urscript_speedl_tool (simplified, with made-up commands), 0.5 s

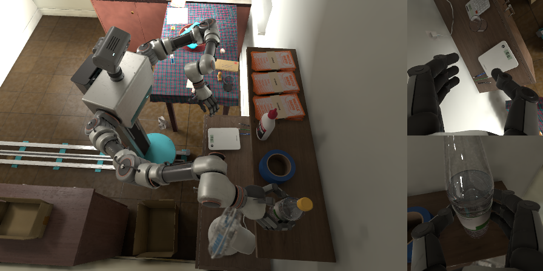R 245 649 72, 91 37 -17, -19 1 -98, 53, tips 0 -39 145, 23 32 147, 0 32 147, -23 32 147. L 41 970 617, 34 82 -45, -64 56 53, 55, tips 0 37 144, 23 -35 147, 0 -35 147, -23 -35 146. Base. Camera 1370, 1 90 44, 100 -1 0

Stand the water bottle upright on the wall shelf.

right: speedl(in_tool([-0.001, -0.001, -0.011, 0.00, 0.00, 0.00]), a=5)
right: rq_move(115)
right: set_thumb([0.000, -0.026, 0.000])
right: set_index([0.000, 0.028, 0.000])
right: set_middle([0.000, 0.027, 0.000])
right: set_ring([0.000, 0.029, 0.000])
left: speedl(in_tool([0.000, 0.000, 0.000, 0.00, 0.00, 0.00]), a=5)
left: rq_move(145)
left: set_thumb([0.000, 0.000, 0.000])
left: set_index([0.000, 0.000, 0.000])
left: set_middle([0.000, 0.000, 0.000])
left: set_ring([0.000, 0.000, 0.000])
set_base([0.000, 0.000, 0.000])
